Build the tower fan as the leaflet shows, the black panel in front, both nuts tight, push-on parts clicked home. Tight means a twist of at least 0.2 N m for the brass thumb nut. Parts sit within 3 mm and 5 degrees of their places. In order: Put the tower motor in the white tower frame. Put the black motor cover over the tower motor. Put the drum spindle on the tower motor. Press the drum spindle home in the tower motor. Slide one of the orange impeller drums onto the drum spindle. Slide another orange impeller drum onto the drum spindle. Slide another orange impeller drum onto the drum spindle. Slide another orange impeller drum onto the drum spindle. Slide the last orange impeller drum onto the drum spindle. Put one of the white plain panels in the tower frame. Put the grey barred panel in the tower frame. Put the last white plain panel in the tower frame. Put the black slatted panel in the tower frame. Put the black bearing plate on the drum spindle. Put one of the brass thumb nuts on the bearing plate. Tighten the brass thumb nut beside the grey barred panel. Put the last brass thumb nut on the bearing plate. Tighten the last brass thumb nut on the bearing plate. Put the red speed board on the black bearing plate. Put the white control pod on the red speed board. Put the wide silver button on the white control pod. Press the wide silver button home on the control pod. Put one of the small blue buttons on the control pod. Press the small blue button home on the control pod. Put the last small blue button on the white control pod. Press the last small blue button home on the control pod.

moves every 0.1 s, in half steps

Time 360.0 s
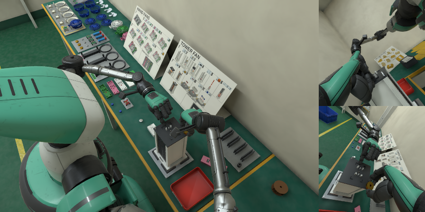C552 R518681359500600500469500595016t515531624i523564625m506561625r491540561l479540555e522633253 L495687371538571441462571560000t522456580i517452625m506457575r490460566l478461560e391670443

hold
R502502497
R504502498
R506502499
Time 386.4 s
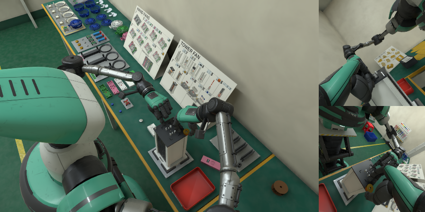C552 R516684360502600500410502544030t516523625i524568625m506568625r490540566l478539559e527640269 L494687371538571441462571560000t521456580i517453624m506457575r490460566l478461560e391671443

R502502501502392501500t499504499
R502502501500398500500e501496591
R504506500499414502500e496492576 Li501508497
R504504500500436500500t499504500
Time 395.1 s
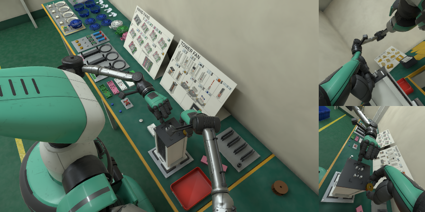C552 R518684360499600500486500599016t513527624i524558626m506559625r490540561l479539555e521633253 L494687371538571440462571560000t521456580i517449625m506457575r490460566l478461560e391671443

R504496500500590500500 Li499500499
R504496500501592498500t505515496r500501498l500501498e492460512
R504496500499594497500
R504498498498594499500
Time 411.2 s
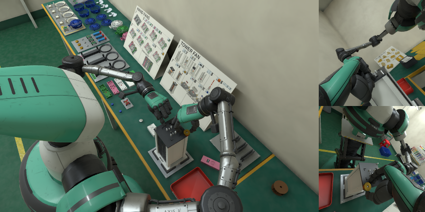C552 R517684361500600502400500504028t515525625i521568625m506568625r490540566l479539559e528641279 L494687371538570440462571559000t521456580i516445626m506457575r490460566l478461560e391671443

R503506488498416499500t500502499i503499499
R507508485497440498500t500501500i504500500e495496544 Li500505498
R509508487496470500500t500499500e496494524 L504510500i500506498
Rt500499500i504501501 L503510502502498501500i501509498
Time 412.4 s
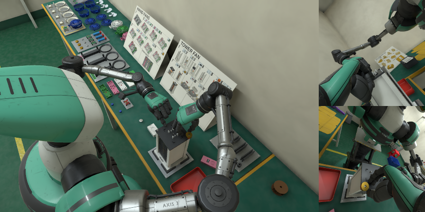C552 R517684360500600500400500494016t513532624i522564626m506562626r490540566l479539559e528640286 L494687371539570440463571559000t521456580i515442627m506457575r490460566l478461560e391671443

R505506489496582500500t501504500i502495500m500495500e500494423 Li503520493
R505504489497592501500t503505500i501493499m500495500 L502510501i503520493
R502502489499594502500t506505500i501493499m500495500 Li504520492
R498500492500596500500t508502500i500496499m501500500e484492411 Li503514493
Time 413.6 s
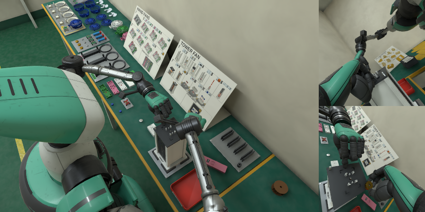C552 R519685359498600500543501590008t509536624i525563626m505555624r490540560l479539554e520631251 L495686371539571441462571559000t521456580i518456623m506457575r490460566l478461560e391670443

R501498498500596500500
R499498497498596499500t506513496i497488496m501500500r500501497l500501498e508456565 Li502509496
R499500502500496500500
Li502508496
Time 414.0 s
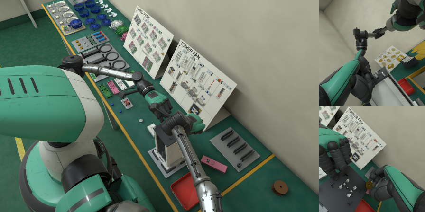C552 R519685359497600500565501576007t509536623i524563626m506553623r490541557l479540552e521626257 L495686372539571441462571559000t521456580i518456623m506457575r490460566l478461560e391670443

R504500498m500501501r499501499l500501499 Li501506497
Li501505498
L497510501i500506498
Rt504512497r500501499l500501500 Li501507497
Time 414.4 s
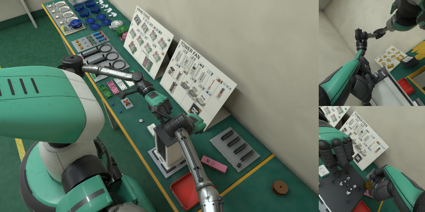C552 R519685358498600500564501577007t509536623i524563626m506554623r490542557l478541551e521628255 L495686372539571441462571560000t521456580i519455624m506457575r490460566l478461560e391670443

R497498505499496497500t502505499i499495499 Li500505498
R492498509499490494500t501500500i500501500r500499500l500499500 Li500506498
R491496511499474497500t501499500m500501500r500499501l500499500
R495494511500456500500t501499500i500502500m500502500 L500512500i500504498
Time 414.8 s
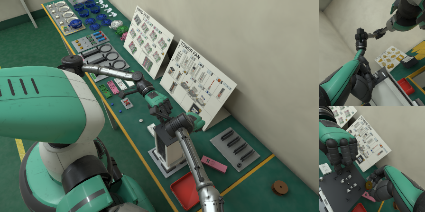C552 R519684360500600500553500585010t508534624i525565626m506554623r490541557l478541551e521628255 L495686372539571441462571560000t521456580i518457623m506457575r490460566l478461560e391670443

R496494509500436500500t501498500i500502500m500503500 L499512497i500502499
R497494508500418500500t502496500i500504500m500505500 Li499501500
R496494507502408501500t505491500i500506499m501514501r500500502l500500503 L502510497i499501500
R494494506503408499500t509493500i499503499m501514501r500499506l501499503 Li499502499
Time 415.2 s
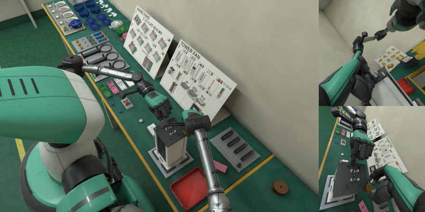C552 R518683361500600499495501600027t509525624i524570625m506564624r490541558l478541553e522633253 L495686371538571441462571560000t521456580i517454624m506457575r490460566l478461560e391670443

R494496506503408499500t509496500i499500500m500508502l501499506
R494500501500400500500t508499500m500501501 L501510498i499502499
R496504500500394500500r500500502l500499504e523518567
R498504499500390500500t503502500i500499500r500500502l500500502 L501510498
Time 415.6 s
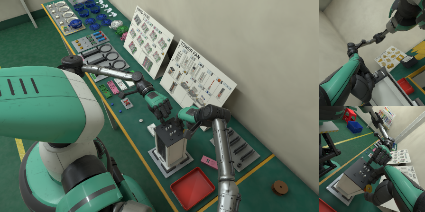C552 R516683361501600500428501569032t519521624i524569626m506568625r490540564l478539559e526638262 L494687372539571441462571560000t521456580i517453624m506457575r490460566l478461560e391671443

R501502498500388500500t501503500r500500502
R502504497500388500500t499504500r500500502e512510599 L502510497
R504504498498392499500t498504500
R505506496498406499500t497504500e498496584 Li500503499
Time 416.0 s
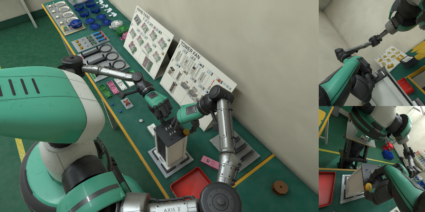C552 R517684361500600501400500496029t518524625i524568626m506568625r490540566l478539559e528641282 L494687372539571441462571560000t521456580i517452624m506457575r490460566l478461560e391671443

R505506496498424499500t497503499
R505504496497456498500 Li500504498
R504504498497484498500t498501500
Rt499500500 Li500505498
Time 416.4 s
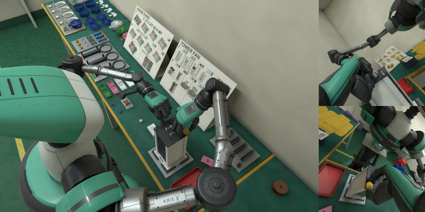C552 R517684360499600501405500469027t515527624i524568626m506568625r490540566l478539559e527641291 L494687372539571441462571560000t521456580i517452624m506457575r490460566l478461560e391671443

Rt499499501 L502512497
Rt500499500
L502510497
L502510497i500506498
R504500498
Li500505498
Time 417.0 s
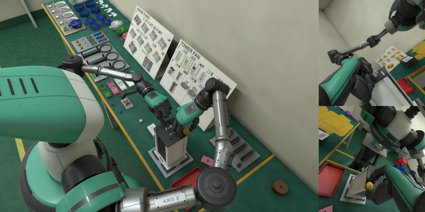C552 R517684360500600500405500469028t515526624i524568626m506568625r490540566l478539559e527641291 L494687372539571441462571560000t521456580i517452624m506457575r490460566l478461560e391671443

Li500504498
hold
Li500502499
hold
R501500498500502500500t500504500i500494500m500495500
R499502497500508500500
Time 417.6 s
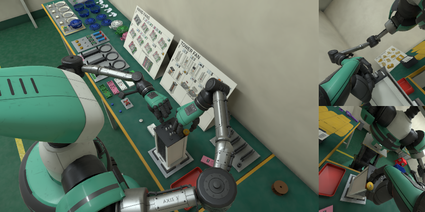C552 R517684360500600500405500470025t515526624i524567626m506567625r490540566l478539559e528641290 L494687372539571441462571560000t521456580i517453624m506457575r490460566l478461560e391671443

R499502497500518500500i500494500m500495500
R501500498500534500500t500499500i500494500m500495500
R500498500500552500500i500494500m500495500e503500454 Li499501499
R500498500502574501500i500499499m500494500
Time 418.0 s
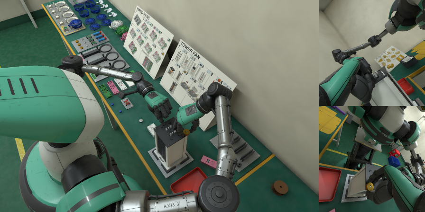C552 R517684360501600500400501494020t514526624i524560626m506561626r490540566l478539559e528641284 L494687372539571441462571560000t521456580i517453624m506457575r490460566l478461560e391671443

R500498500502590501500t501507499i499497499m500498499e498496418
R502498501501596503500t502513497i499495498m500497497r500500497l501500498
R500496500501596503500t502517496i499492498m499496497e486486415
R499496502502596501500r500500497l501500497 Li499501500
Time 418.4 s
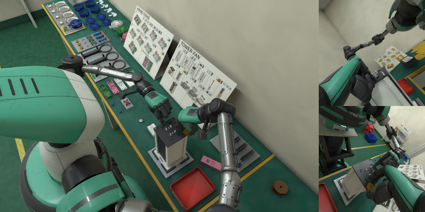C552 R517684360500600499419501559017t513528624i524559626m506559625r490540564l479539558e527640267 L494687372539571441462571560000t521456580i517453624m506457575r490460566l478461560e391671443

R497496501503596499500t504516496i498492497m500495498r500500497
R497496501502596501500t505516496m500495498r500500497l500500498
R499496502500594500500r500500497l500500498e478474453
R501494503500594500500t506516496r500500497l500501498
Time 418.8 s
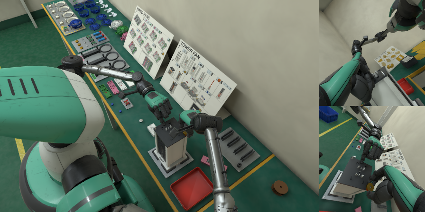C552 R517684360500600499477501597016t512528624i524559625m506559625r490540560l479540555e523636254 L494687371539571441462571560000t521456580i517452624m506457575r490460566l478461560e391671443

R503494502500592500500
R504496500501594498500r500501498l500501498
R504496500501596498500e499462521
R506496499501596498500
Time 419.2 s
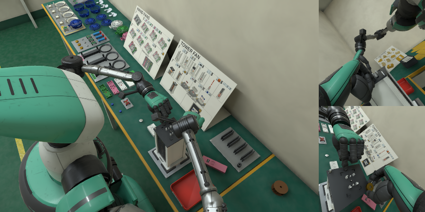C552 R518684360499600500545501589016t513528624i524560626m506559625r490540558l478541552e521630254 L494687371539571441462571560000t521456580i517452625m506457575r490460566l478461560e391671443

R504498498498596499500t506516496i499491497r500501499l500501498
R502498497498598499500e506452580
R500498496498598499500
R499500497498596499500t504515496r499501499
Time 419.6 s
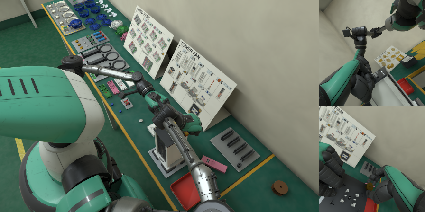C552 R518684359499600501593501537016t514529624i525560626m506559625r490541557l478542551e522621269 L494687372539571441462571560000t521456580i517452625m506457575r490460566l478461560e391671443

R499502497497590498500e496472595
R498504499497576498500
R500504500498556499500
R501504498497528501500 Li500503499
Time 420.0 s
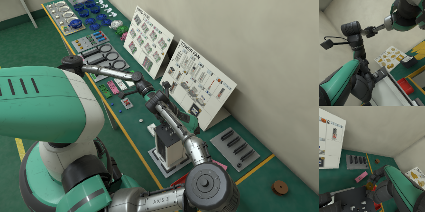C552 R518684359500600501598500482016t514529624i525560626m506559625r490542556l478542551e521618284 L494687372539571441462571560000t521456580i517452625m506457575r490460566l478461560e391671443

hold
Ri497489497r500501499
hold
R502504501t502509498i498493498m500497499
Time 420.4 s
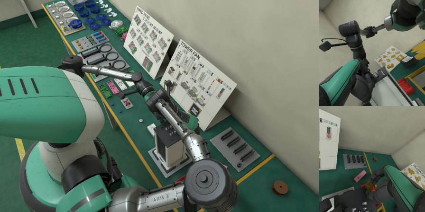C552 R518684359500600500598500479016t514529624i524561626m506559625r490543556l478542550e521618286 L494687372539571441462571560000t521456580i517452625m506457575r490460566l478461560e391671443

R502504501497492501500t500501500i500499500m500499500r500499500
R502504501497480501500t500499500i501501500m500501500
R502502501500462500500t500499500i501501500m500502500
R502500501500442500500t500498500i500502499m500502500e503504447 Li500504499
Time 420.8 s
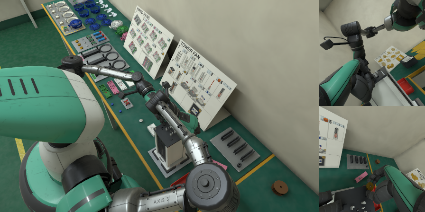C552 R518684359500600500600500493019t514528625i525562627m506561625r490542556l478542550e522618282 L494687372539571441462571560000t521456580i517451625m506457575r490460566l478461560e391671443

R503498499500422500500t500497500i500502499m500503500
R504498500500408500500t500494500i499507500m500507500r500500503l500499502
R504498500500404500500i499506500m500507500r500499504l501498505e500540405
R506498502501402498500t498494500i499503500m500504500r500499507l500499504 L504512498
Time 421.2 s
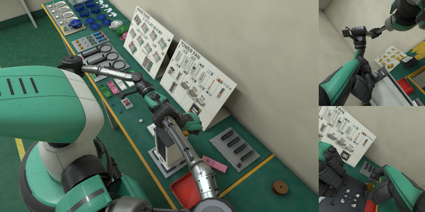C552 R518684360500600499584501554029t516524624i524568626m506567625r490541558l478541553e522623265 L494687372539571441462571559000t521456580i517451625m506457575r490460566l478461560e391671443

R506496502503402499500t498498500l501498503e489538421 Li500505498
R505496503502404501500t499502500r500500504l501499504 L502510497
R502498504503406499500t500504500r500500502l501499504 Li501506498
R501502503503412499500r500500502l500500503
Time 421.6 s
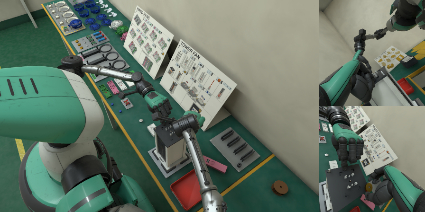C552 R518684360501600499528501596030t515524624i524568626m506569625r490541564l479539558e521631253 L494687371539571441462571560000t521456580i517452625m506457575r490460566l478461560e391671443

R498504499502424501500
R498504496502442501500r500500501 Li500505498
R499504497502470501500
hold
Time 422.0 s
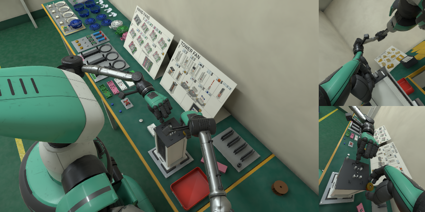C552 R518685360501600500486500599028t515525624i524568626m506569625r490540566l479539559e522636252 L494687371539571441462571560000t521456580i517453624m506457575r490460566l478461560e391671443

Li500503499
R503500499500500500500
hold
Li500504498
Rt500504500i500495500m500497500
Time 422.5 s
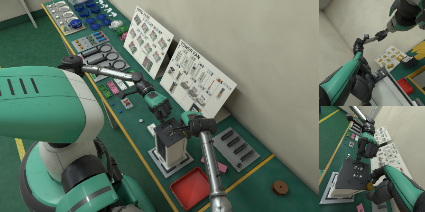C552 R518685360501600500486500599028t515526624i524568626m506568625r490540566l479539559e522636252 L494687371539571441462571560000t521456580i517452624m506457575r490460566l478461560e391671443

R502500501499500502500t500505500i500494500m500496500
Rt500505500i500493499m500496500
R500500500499500502500t500499500i500493500m500496501
Ri500496500m500496501
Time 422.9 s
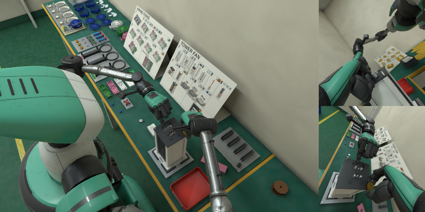C552 R518685360500600500486500599020t515527625i525561626m506563626r490540566l479539559e522636252 L494687371539571441462571560000t521456580i517453624m506457575r490460566l478461560e391671443

Ri499500500m500495500
Ri499501499m500494499
Rt501508498i499494498m500496498
Rt501517495i499489497m500493496r500500498l500501498
Rt502525492i498485496m500489494r500500497l501500497
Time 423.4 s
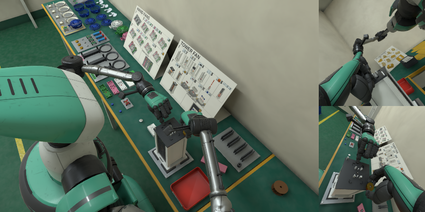C552 R518685360500600500486500599017t515528624i524560625m506560625r490541565l478539559e522636252 L494687371539571441462571560000t521456580i517453624m506457575r490460566l478461560e391671443

R503500499t502523493i497487496r500500497l501501497
Rt502520494i497489496m499491496r500500497l501501498 Li500503499
Rr500500497l500500498
R503500499500502500500t502522493i497488495m499490495r500500497l500500498 Li500502499
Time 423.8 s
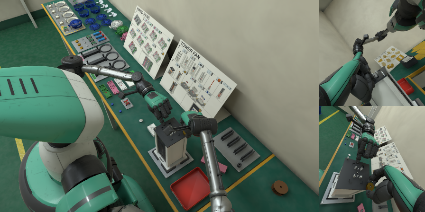C552 R518685360500600500486500599016t515529624i524559626m506560625r490541561l479540555e522636252 L494687371539571441462571560000t521456580i517452624m506457575r490460566l478461560e391671443

R503500499500506500500t502520494i498489496m500491496r500500497l500500498e497490498 Li500502499
R502500501500514500500i498488496r500501497l500501498 Li500501499
R502500501500524500500t503521493l500501498 Li500502499
R503500499502532501500t503520494r500501498l500501498 Li500501499
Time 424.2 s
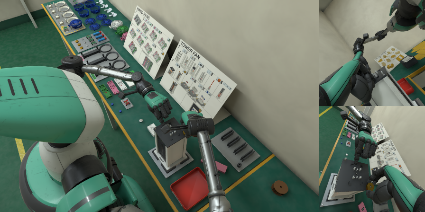C552 R518685360500600500496500600015t514529624i525559626m506560625r490541558l478541553e521634252 L494687371539571441462571560000t521456580i517452624m506457575r490460566l478461560e391671443

R501500498500534500500t504520494 Li500500499
R500500500500534500500r500501499l500501499
R502500501500536500500 Li499499500
R501500498500536500500r499501499
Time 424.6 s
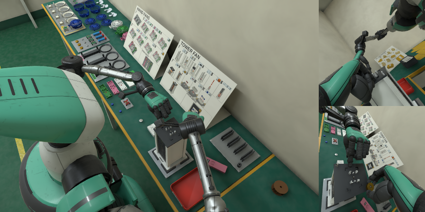C552 R518685360499600500522500597015t514529624i525558626m506560625r490542556l478542551e521632251 L494687371539571441462571560000t521456580i517452624m506457575r490460566l478461560e391671443

R501502498500534500500t505522493i497488495 Li499498500
R502502501500534500500t505520493e500480512 Li499498500
R500500500498534499500t505519494 Li499498500
R501500498498534499500t505522493 Li499498500
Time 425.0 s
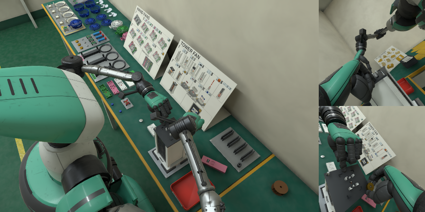C552 R518685360500600500547500589015t514529624i525559625m506560625r490543556l478542551e521629253 L494687371539571441462571560000t521456580i517451625m506457575r490460566l478461560e391671443

R501502498499528502500t505524491i496486494m499489495 Li499497500
R500502500499520502500t505527490i496484494m499488495
R501500498500510500500t505522493i497486495m500490496 Li499497500
Rt505520494i497487496m501492497 Li499497500
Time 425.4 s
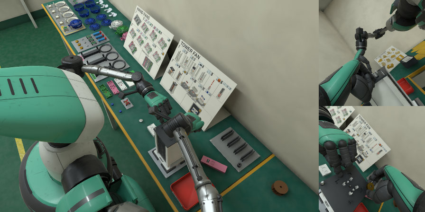C552 R518685360500600500560500580015t514530624i524559626m505560625r490543556l478542551e521628256 L494687372539571441462571560000t521456580i517451625m506457575r490460566l478461560e391671443

Rt505519494 Li499497500
R500502500i497487495 Li499496500
R500502500499502502500t504523492i497485494m499490495
R500502500499508502500t505526490i497484493m499488494
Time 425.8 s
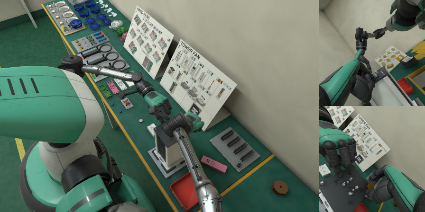C552 R518685360500600500560500580015t515529624i524559626m506560625r490543556l478542551e521628256 L494687372539571441462571560000t521456580i517451625m506457575r490460566l478461560e391671443

R502504501499514502500t505527490i497483493 L504512498
R503504499500524500500 Li499496500
R501502498500532500500 Li499496500
R500502500499536502500i495484493
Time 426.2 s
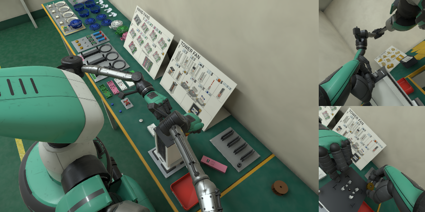C552 R518685360500600501573500569014t514530624i526558625m506560625r490543556l478542551e522626259 L494687372539571441462571560000t521456580i517450625m506457575r490460566l478461560e391671443

R500504500499536502500
R501504498498534499500e500478536 Li499496500
R501504498498534499500
R501504498499536502500
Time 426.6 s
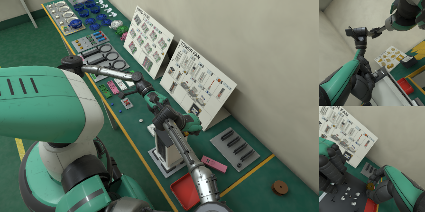C552 R518685360500600500588500548014t514530624i524559626m505559625r490543556l478542551e522622266 L494687372539571441462571560000t521456580i517450625m506457575r490460566l478461560e391671443

R501504498499536502500 L505510496
R500504500500536500500t507527490
R498504499500534500500
R498504499499528502500
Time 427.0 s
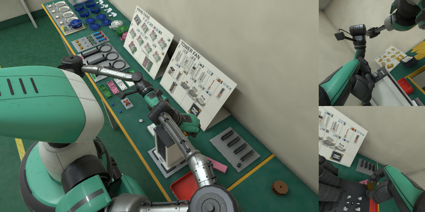C552 R518685359500600501597500524014t515530624i524559626m505560625r490543556l478542551e522620274 L494687372539571441462571560000t521456580i517450625m506457575r490460566l478461560e391671443

R500504500499520502500e495488526
R500504500499510502500
hold
hold
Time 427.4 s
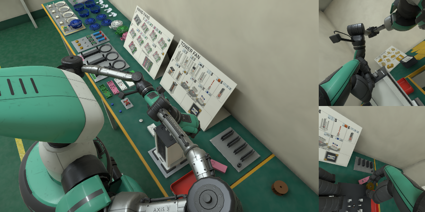C552 R518685359499600501599500514014t515530624i524559626m505559625r490543556l478542551e522618276 L494687372539571441462571560000t521456580i517450625m506457575r490460566l478461560e391671443

R500504500498506499500t505527490i496481493m500489496
R503506499498514499500
R503506499499522502500
R503506499499528502500
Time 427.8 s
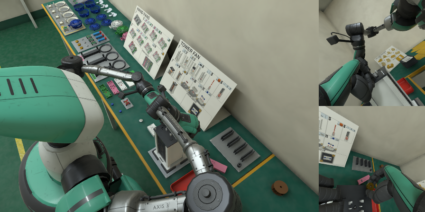C552 R518684359500600500600500505015t516530624i522560626m505559625r490543556l478542551e522618279 L494687372539571441462571560000t521456580i517449625m506457575r490460566l478461560e391671443

R501506498499530502500 L505512496
R501506498499530502500
R503506499499532502500
R503506499499532502500t503527490i498481492m500491496 Li499497500
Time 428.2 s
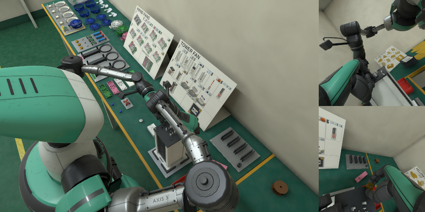C552 R518684359500600500598500482015t516530624i522560626m505559625r490543556l478542551e521617285 L494687372539571441462571560000t521456580i517449625m506457575r490460566l478461560e391671443

R503506499499532502500 Li499497500
R503506499499532502500e493494529 Li499497500
R503506499499530502500e487484527 Li499497500
R503506499500530500500e484478525 Li499497500
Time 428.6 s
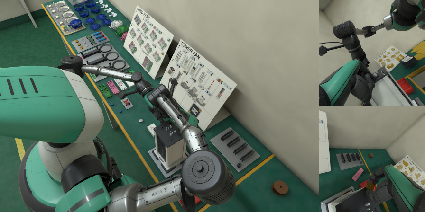C552 R518685359500600500592500460014t515530624i524559626m505559625r490543556l478542551e520616291 L494687372539571441462571559000t521456580i517449625m506457575r490460566l478461560e391671443

R503506499500526500500e485480524
R503506499499520502500
R503506499499512502500 Li499498500
Re498498503
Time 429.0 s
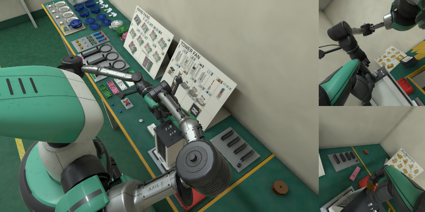C552 R518684359500600500585500447014t514530624i524559626m505559625r490543556l478542551e518613294 L494687372539571441462571559000t521456580i517449625m506457575r490460566l478461560e391671443

hold
hold
R504504500499494502500t504521493i497486494m500493497 Li499498500
R504502500499486502500t501507498i499495498m500497499 Li499498500
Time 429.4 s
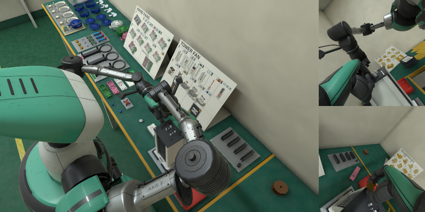C552 R518684359500600500586500448014t514530624i524559626m505559625r490543556l478542551e517613294 L494687372539571441462571559000t521456580i517449625m506457575r490460566l478461560e391671443

R504502500502470501500t500499500i500501500m500501500 Li499498500
R502500501502450501500i500501500 Li499498500
R503500499502428501500t500499500i500502500m500502500e505498441 Li499498500
R503498499500412500500t500499500i500502500m500503500 Li499498500
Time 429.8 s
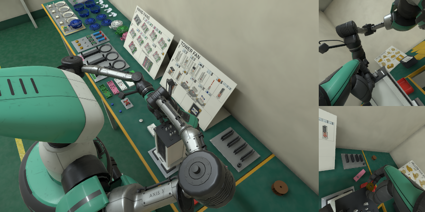C552 R518684359499600500598501481019t514527624i524561626m505561626r490543556l478542551e518613286 L494687372539571441462571559000t521456580i517449625m506457575r490460566l478461560e391671443

R504498500500406500500t500495500i500507500m500506500r500499501l500499501 Li499498500
R507498500502404501500t499495500i500508500m501507500r501497503l500500503e509530401 Li499498500
R508498498503404499500i499505500m501504500r500498506l500499504 Li499498500
R507498500503404499500t499496500l501498506e499540406 Li499498500
